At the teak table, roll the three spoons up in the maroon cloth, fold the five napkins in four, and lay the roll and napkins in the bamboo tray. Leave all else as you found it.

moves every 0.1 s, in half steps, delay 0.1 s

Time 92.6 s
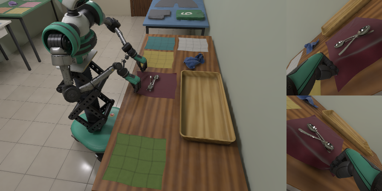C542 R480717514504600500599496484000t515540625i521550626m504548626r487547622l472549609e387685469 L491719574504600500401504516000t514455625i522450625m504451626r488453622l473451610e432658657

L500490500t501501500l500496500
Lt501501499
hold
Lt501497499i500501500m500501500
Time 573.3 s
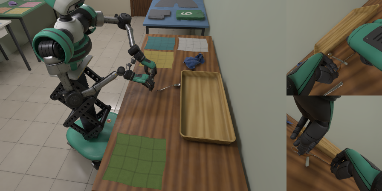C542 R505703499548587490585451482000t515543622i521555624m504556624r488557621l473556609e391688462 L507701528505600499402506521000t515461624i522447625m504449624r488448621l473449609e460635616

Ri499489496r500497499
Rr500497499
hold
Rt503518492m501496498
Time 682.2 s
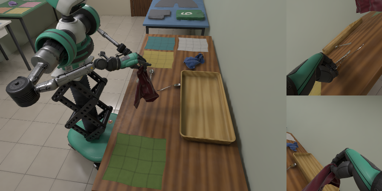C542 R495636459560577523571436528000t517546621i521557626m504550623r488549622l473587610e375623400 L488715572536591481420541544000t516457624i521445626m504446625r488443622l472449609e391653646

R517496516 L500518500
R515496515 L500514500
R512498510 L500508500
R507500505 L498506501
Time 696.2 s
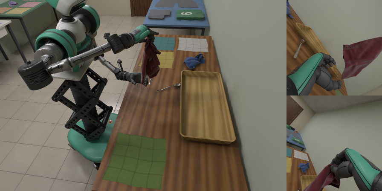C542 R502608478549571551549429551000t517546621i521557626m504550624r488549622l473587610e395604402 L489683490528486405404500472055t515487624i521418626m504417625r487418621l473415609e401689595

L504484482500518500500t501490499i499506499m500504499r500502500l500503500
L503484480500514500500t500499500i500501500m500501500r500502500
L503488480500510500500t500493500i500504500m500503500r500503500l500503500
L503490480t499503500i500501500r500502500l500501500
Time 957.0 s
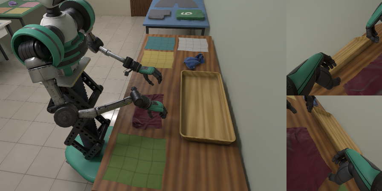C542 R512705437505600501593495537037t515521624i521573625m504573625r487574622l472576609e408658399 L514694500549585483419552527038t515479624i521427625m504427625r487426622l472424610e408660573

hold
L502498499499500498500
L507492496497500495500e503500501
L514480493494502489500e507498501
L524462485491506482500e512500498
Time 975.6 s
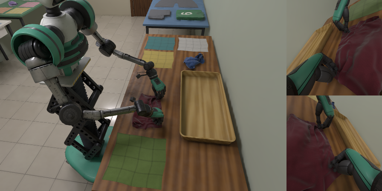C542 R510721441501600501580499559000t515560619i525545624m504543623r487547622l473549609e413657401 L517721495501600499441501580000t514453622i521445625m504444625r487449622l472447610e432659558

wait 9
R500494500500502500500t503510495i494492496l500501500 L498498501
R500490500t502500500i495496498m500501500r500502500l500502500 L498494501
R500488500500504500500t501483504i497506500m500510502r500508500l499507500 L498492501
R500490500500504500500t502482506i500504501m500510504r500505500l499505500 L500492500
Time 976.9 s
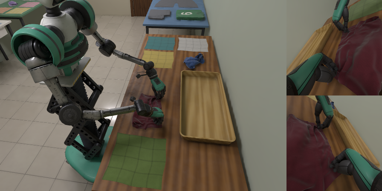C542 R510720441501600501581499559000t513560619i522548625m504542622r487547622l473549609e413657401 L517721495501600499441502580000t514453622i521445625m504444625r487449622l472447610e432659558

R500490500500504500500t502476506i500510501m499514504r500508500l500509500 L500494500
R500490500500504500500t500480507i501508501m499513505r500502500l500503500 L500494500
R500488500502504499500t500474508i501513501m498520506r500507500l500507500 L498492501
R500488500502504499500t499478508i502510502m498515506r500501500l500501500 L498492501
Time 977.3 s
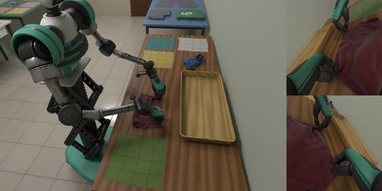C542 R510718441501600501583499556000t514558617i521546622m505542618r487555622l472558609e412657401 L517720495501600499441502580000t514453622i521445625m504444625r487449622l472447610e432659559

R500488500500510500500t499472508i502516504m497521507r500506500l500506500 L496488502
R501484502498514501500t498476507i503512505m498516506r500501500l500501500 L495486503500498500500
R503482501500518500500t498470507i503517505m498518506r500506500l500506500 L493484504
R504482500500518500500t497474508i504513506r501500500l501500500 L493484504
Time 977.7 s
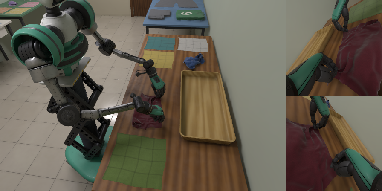C542 R510716441501600501586499551000t514559616i522547620m504544617r487560622l472562609e411657401 L516717496501600499440502580000t514453622i521445625m504444625r487449622l472447610e432659560

R503486501500518500500t496469508i503518506m497518507r500505500l500505500 L496482505501498502500
R503484501499518503500t496473508i503515506m497517508r500500499l501500500 L495482503
R502484499499518503500t495468508i503519505m497519508r500506500l500506500 L495482503501496502500
R504482500500518500500t495473507i504514505m497516507r500499500l500499500 L493484504
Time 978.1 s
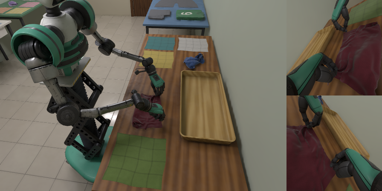C542 R511713441501600501592499540000t515557615i523549622m504546615r487563621l472565609e410659402 L515714496501600499439501579000t514453622i521445625m504444625r487449622l472447610e431659561

R503484501500518500500t495468507i504519505m497520508r500504500l500504500 L493484504
R503484501498518501500t497485503i501504501m498510504r500498500l500498500 L495482503500498500500
R502484499498518501500t500491501i499505500m499510503r500505500l500505500 L495482503
R502486499500518500500t502490502i499509500m499512502r500507500l500509500 L495484503501496502500
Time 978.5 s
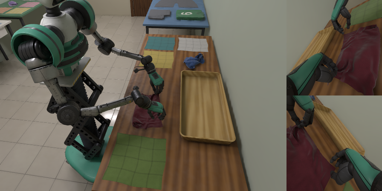C542 R511710441500600500596500528022t510528622i527566627m501564623r487566621l473568609e409660404 L514711497500600500438501578000t514453622i521445625m504444625r487449622l472447610e430659563

R502490499500512500500t502491501i498509499m499511501r500509500 L496490502
hold
Rt502499500i497502499 Lm501507497
hold
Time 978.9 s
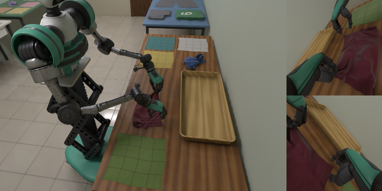C542 R512708441500600500598500519041t512519623i525574626m500576625r487574622l473576609e409660406 L513709497500600500436500577000t514453622i521445625m504444625r487449622l472447610e429659564

Rt501500501
Rt501500501i499500500
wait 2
R500502500500502500500i499499499
R501504502500506500500i499500499r501501500l500501500
R500508504500510500500
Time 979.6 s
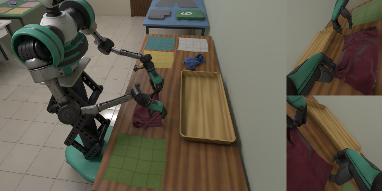C542 R512708441500600500598500519042t514519624i522575626m500576625r487574622l473576609e409660406 L513709497500600500437500577000t514453622i521445625m504444625r487449622l472447610e429659564

R500512504500514500500
R500516504499516498500
R502518504501518497500m499501500
R503520505501520497500
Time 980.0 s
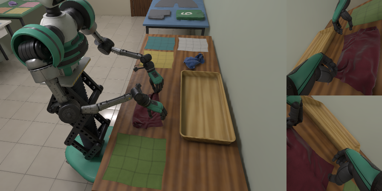C542 R512710441501600500599499510042t514519624i521575625m500576625r487575622l472577609e408662409 L513709497500600500437500577000t514453622i521445625m504444625r487449622l472447610e429659564

R503520505499520498500
R501520506499518498500e500504518
R500520504499516498500e502502508
R502520504499512498500e504500500
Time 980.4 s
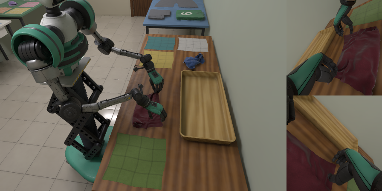C542 R512714442502600500600498497042t514519624i521575625m500577625r487575622l472577609e408663414 L513709497500600500437500577000t514453622i521445625m504444625r487449622l472447610e429659564

R502516504500508500500e505498497
R500514500500504500500e505496493
R500512500e504494491
R499512498e503496494
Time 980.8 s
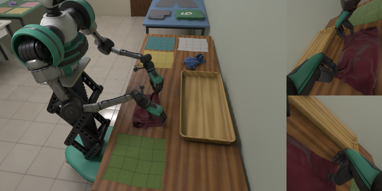C542 R513718443502600500600498491042t514519624i521575625m500577625r487575622l472577609e409663414 L513709497500600500437500577000t514453622i521445625m504444625r487449622l472447610e429659564

R500512500e501500497
R500512500e501502502
R500512500e499502503
R500510500e499500503
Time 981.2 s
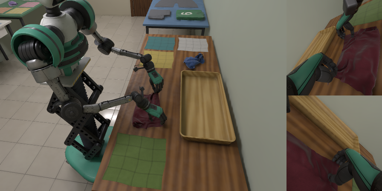C542 R513721443502600500600498491042t514519624i521575625m500577625r487575622l472577609e409663413 L513709497499600500437500577000t514453622i521445625m504444625r487449622l472447610e429659564

R500510500m501500500e499500503
hold
R497504499t501500500m501499500
hold
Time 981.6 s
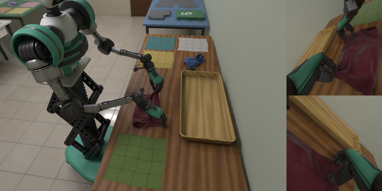C542 R513722443502600500600498491042t514518624i521575625m501577625r488575622l472577609e409663414 L513709497500600500437500577000t514453622i521445625m504444625r487449622l472447610e429659564

Rm501499500
R500504500m501499500
Rm501499500
Rt502499500m502499500
Rt501501500m502500500r500497500l500497500
R498504501t501507500i500497500m501499500r500495500l500495500
R496504500t501500500i500501500m501500500r500498500l500498500
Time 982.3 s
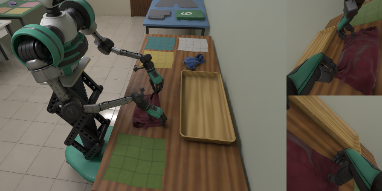C542 R513722443502600500600498491042t514518624i521575625m504576625r488574622l472576609e409663414 L513709497500600500437500577000t514453622i521445625m504444625r487449622l472447610e429659564

Rt501509499i500496500m500498500r500497500l500497500
Rt502517496i500491498m500494499r500498500l500498500
R498504501t502522495i500487498m500493499
Rt500494501i500502500m500499500r500503500l500503500
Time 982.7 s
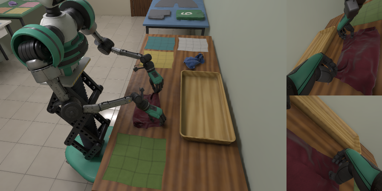C542 R512722443502600500600498491024t516531622i521568624m504572625r488570622l472572609e409663413 L513709497500600500437500577000t514453622i521445625m504444625r487449622l472447610e429659564

Rm500502501
Ri500508502m500504502
Rt499490502m500502501
Ri500499500m500499500r500499500l500499500
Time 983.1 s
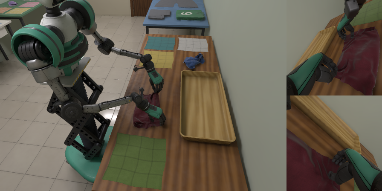C542 R512722443503600500600497491033t515525623i521572625m504573626r488573622l472575609e409663414 L513709497500600500437500577000t514453622i521445625m504444625r487449622l472447610e429659564

R497504499
Rt500501500i500498499r500495500l500495500
R495504498t501509498i500495499m500498499r500494500l500494500
Rt501516497i500492499m500496499
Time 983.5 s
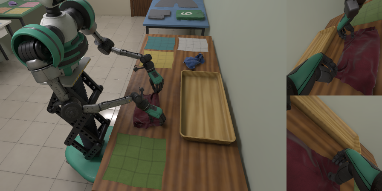C542 R512722443502600500600498491033t515523624i521571625m504572625r488570622l472572609e409663413 L513709497500600500437500577000t514453622i521445625m504444625r487449622l472447610e429659564

R497504499t502523494i500489498m500494499
Rt502521493i499489497m500493498r500498500l500498500
R498500501t501511497i500493499m500494499r500496500l500496500
Rt500501500i500497500m500497500r500496500l500496500
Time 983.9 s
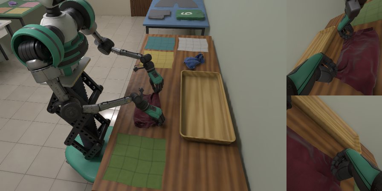C542 R512723443502600500600498491001t517546618i521559623m504565623r488566622l472568609e408663413 L513709497500600500437500577000t514453622i521445625m504444625r487449622l472447610e429659564

Rt499494503i500501501m500500501r500498500l500498500
R497500499t499487504i500505501m500503501r500502500l500502500
Rt498482505i500508502m500504501r500505500l500505500
Ri500507502
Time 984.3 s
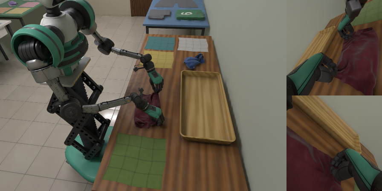C542 R511722443502600500600498491010t516538622i521561624m504564624r488564622l472566609e408663413 L513709497500600500437500577000t514453622i521445625m504444625r487449622l472447610e429659564

Rt499489502i500505501m500503501
Rt500493502i500501501m500500501r500499500l501500500
Rt500494502
Rt500498501i500498500m500498500r500498500l500498500
R496504500t500503500i500496499r500494500l500494500
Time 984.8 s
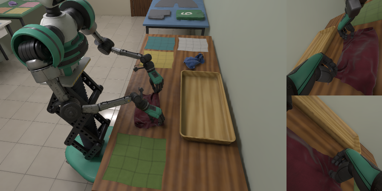C542 R511722443503600500600497490023t515529624i521567626m504567626r488567622l473569609e408663413 L513709497500600500437500577000t514453622i521445625m504444625r487449622l472447610e429659564

Rt501510498i500493498m500497499l500493500
Rt501512497i500493498m500497499
Rt501508498i500496499r500497500
R500502500t499491502i500504501m500501501r500504500l500505500
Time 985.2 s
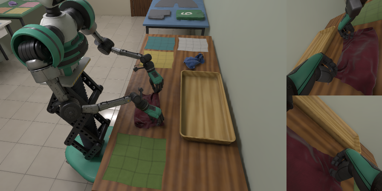C542 R511722443502600500600498490010t516537623i521560624m504564625r488561622l473563609e408663413 L513709497500600500437500577000t514453622i521445625m504444625r487449622l472447610e429659564

hold
Ri500506501
Rt500492502i500502501
Rt500493501
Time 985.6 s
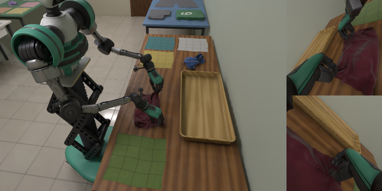C542 R511722443503600500600497491016t515533624i521564625m504565625r488565622l473567610e408663413 L513709497500600500437500577000t514453622i521445625m504444625r487449622l472447610e429659564

Rt500493501
Rt500493501
Rt500493501
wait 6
Rt499495502
Rt499496502
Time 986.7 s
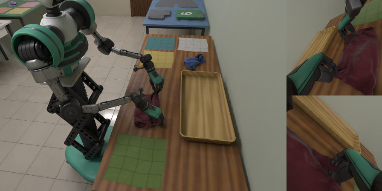C542 R511722443502600500600498490022t515528624i521565626m504565626r488565622l473568610e408663413 L513709497500600500437500577000t514453622i521445625m504444625r487449622l472447610e429659564

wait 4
Rt500496500
hold
hold
R497506499499500498500
R497508499
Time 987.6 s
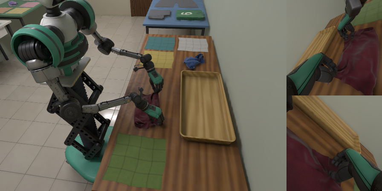C542 R511722443502600500600498490021t515528625i521565626m504565626r488565622l473568610e408663413 L513709497500600500437500577000t514453622i521445625m504444625r487449622l472447610e429659564

R497508499501500497500
hold
R497508499499500498500t500501500i500499500m500499500r500499500l500498500
R496508500
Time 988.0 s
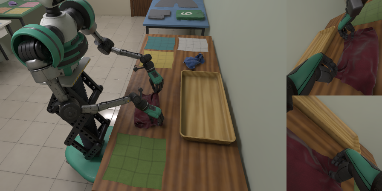C542 R511722443504600500599496490022t515528625i521565626m504565626r488565622l473568610e407663413 L513709497500600500437500577000t514453622i521445625m504444625r487449622l472447610e429659564

Rt500503499i500497499r500496500l500496500 L500500500
Rt501510498i500493498m500497499r500493500l500493500
R497508499t502517495i500490497m500495498
Rt502518494i500491497m500495498
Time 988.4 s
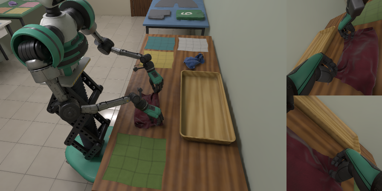C542 R511722443504600500599496490013t515533623i521560625m504563625r488560622l472562610e407663413 L513709497500600500437500577000t514453622i521445625m504444625r487449622l472447610e429659564

Rt501512496m500496499r500498500
Rl500499500
Rt501505498i500496499m500498500r500499500l500499500
R496502500t501509496i499493498m500497499r500498500l500498500
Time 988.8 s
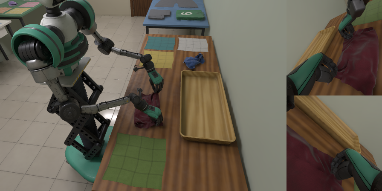C542 R511723443504600499599495490000t516545620i521555623m504558623r488557622l472559610e406663413 L513709497500600500437500577000t514453622i521445625m504444625r487449622l472447610e429659564

Rt502510496i499492498m500497499
Rr500498500l500498500
Rt502509497m500498500
R497502499t499489505i501504502m500503503r500504500l500503500
Rt500493503i500502501m500504502r499500500l500499500
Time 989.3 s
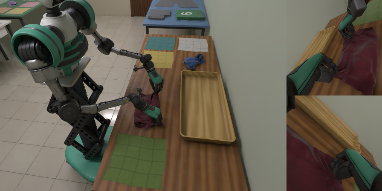C542 R510722443505600500599495491000t515546620i520555624m504555623r488555622l472557610e406663413 L513709498500600500437500577000t514453622i521445625m504444625r487449622l472447610e429659564

Rt500491504i501502501m500502502r500502500l500502500
hold
R498504501t500497501m500501500r500498500l500499500
Rt501506498i499495499m500498499r500496500l500496500
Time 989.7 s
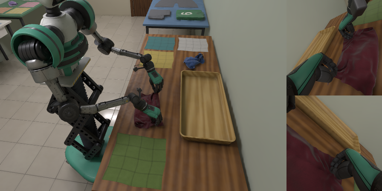C542 R510722443505600500599495491001t515541623i521556625m504557625r488557622l472558610e406663413 L513709497500600500437500577000t514453622i521445625m504444625r487449622l472447610e429659564

Rt502514494i499491497m500496498r500495500
Rt502515494i499491496m500495498r500497500
R497504499t503518492i499489495m500495498
Rt503518492i499488495
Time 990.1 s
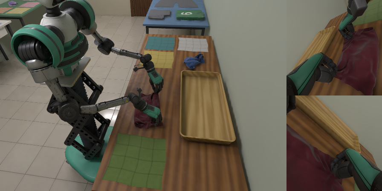C542 R510722443505600500599495491000t515546621i521554624m504554623r488552622l472555610e406664413 L513709497500600500437500577000t514453622i521445625m504444625r487449622l472447610e429659564

Rt503517492
R497504499i500487495m501497499l500499500
Rt504517492m501496499r500499500
hold
Ri499486494
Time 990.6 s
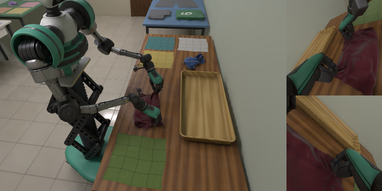C542 R509722443505600500599495490000t515549621i522555625m505553624r488551622l472553610e405664413 L513709497500600500437500577000t514453622i521445625m504444625r487449622l472447610e429659564

Rm500495498r500499500l500499500
Rt503517491
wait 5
R498502501
R498500501
R498496501
R500492500
R500488500
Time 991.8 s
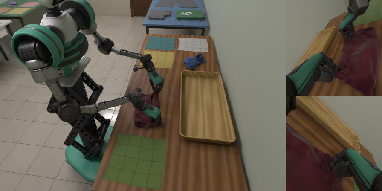C542 R509722443504600499599496491000t515549621i522555625m504553624r488551622l472553610e405664413 L513709497499600500437500577000t514453622i521445625m504444625r487449622l472447610e429659564

R500486500
R501486502
R501486502
R501486502
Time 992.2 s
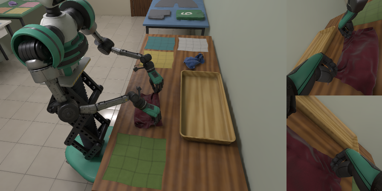C542 R509720443504600499599496491000t515549621i522555625m504553624r488551622l472553610e405664412 L513709497500600500437500577000t514453622i521445625m504444625r487449622l472447610e429659564

R500488500
R499490498
hold
R498496501t502510496i498490497m500498499
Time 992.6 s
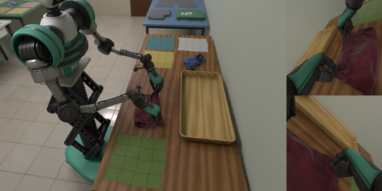C542 R509717443504600499599495491000t515549621i522555625m504553624r488551622l472553610e405663412 L513709497500600500437500577000t514453622i521445625m504444625r487449622l472447610e429659564

Rt501501499i498495499m499500500
Rt500493502i499499500m500502501
R500500500
hold
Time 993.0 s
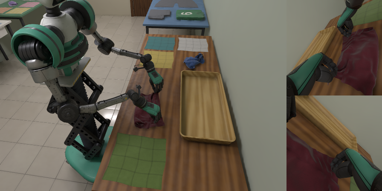C542 R509717444504600499599496491000t514545622i521555625m504554625r488551622l472553610e405663412 L513709497500600500437500577000t514453622i521445625m504444625r487449622l472447610e429659564

R500500500500502500500r500501500l500501500
Rt500497500i500501500m500501500r500503500l500503500
R501500502501502502500t500492501i500505500m500504500r500508500l500507500
R501498502501504502500t500491501i500506500m500505500r500508500l501506500
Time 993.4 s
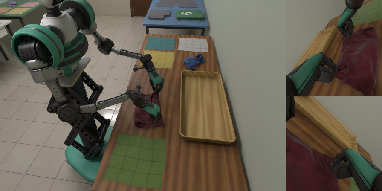C542 R509717443504600499599496490000t514541623i521555625m504555625r488552622l472554609e405664412 L513709497500600500437500577000t514453622i521445625m504444625r487449622l472447610e429659564

R502498504501506502500t501492501i500506500m500506500r500509500l501506500
R500498504501508502500t501495501i500505500m500505500r500506500l500507500
R501496506500508504500t501495500i500505500m500505500r500506500l500507500
R501496506500510504500t500495500m500504500r500505500l500507500
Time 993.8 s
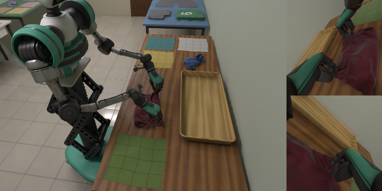C542 R509717444503600500599497485015t515532624i521562625m504562625r488562622l473563610e406664414 L513709497500600500437500577000t514453622i521445625m504444625r487449622l472447610e429659564

R501496506500510504500t500495500i500505500m500505500r500505500l500506500e511498508
R501498506502510504500t500495500m500504500r500504500l500505500
R503496505501510502500t500495500i500505500m500505500r500505500l500505500e515494499
R501498506500512504500t500495500i500504500m500504500r500504500l500504500
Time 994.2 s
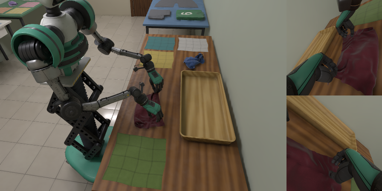C542 R509716446500600501598500479026t515526624i521567625m504567625r487568622l473570610e407664416 L513709497500600500437500577000t514453622i521445625m504444625r487449622l472447610e429659564

R501498506500512504500t500495500i500505500m500505500r500505500l500505500e517494498
R501498506502510504500t500496500i500504500m500504500r500504500l500504500
R501498506502510504500t500495500i500505500m500505500r500505500l500505500e515494494
R501496506500510504500t500495500i500504500m500504500r500504500l500504500
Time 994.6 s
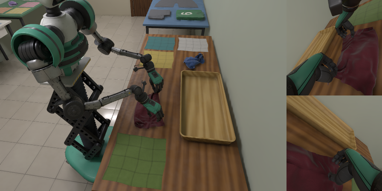C542 R510716447498600501596503471037t515521624i521573625m504573625r487574622l472576610e410663416 L513709497499600500437500577000t514453622i521445625m504444625r487449622l472447610e429659564

R502496504499508503500t500495500i500505500m500505500r500505500l500505500e517492493
R500498504501506502500t500495500i500504500m500504500r500504500l500504500
R501498502501504502500t500495500i500505500m500505500r500505500l500504500e511494492
R501498502501504502500t500495500i500504500m500504500r500504500l500504500
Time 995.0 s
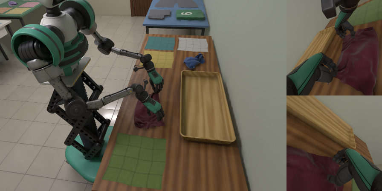C542 R510716448496600502594505466048t515515624i521578625m504578625r487579622l472581610e413661415 L513709497500600500437500577000t514453622i521445625m504444625r487449622l472447610e429659564

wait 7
R498500501
hold
R500502500i500501500m500501500r500501500
R504504498
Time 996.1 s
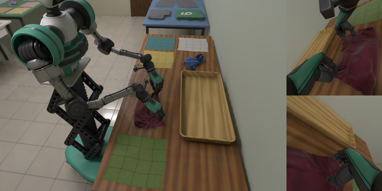C542 R510715448495600502593505465055t515511624i521582625m504582625r487582622l472585610e414661415 L513709497500600500437500577000t514453622i521445625m504444625r487449622l472447610e429659564

R506506499499500498500l500501500
R506510499e507496496
R506512499499500498500t500499500i500501500m500501500r500501500e510494493
R507512496499500498500
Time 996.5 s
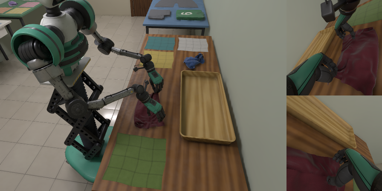C542 R511717448496600502593504465056t515511624i521582625m504583625r487583622l472586610e415661415 L513709497500600500437500577000t514453622i521445625m504444625r487449622l472447610e429659564

R504512498
R502510499
R500510500
R500510500
